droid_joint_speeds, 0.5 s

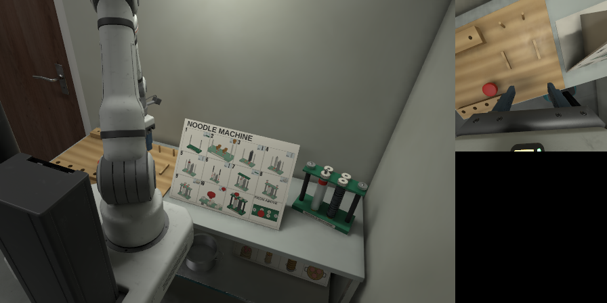R joints -31 27 124 -1 28 46, 425 217 173, 0 -1 -100, -25 -97 1, 68. Torso joints 597. Base. Camera -367 -355 814, 78 24 -57, 33 -94 6

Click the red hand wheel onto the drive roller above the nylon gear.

[-0.45, 0.46, -0.43, 0.00, -0.03, 0.45, 0.38, 0.000, 0.000, 0.000, 0.000]
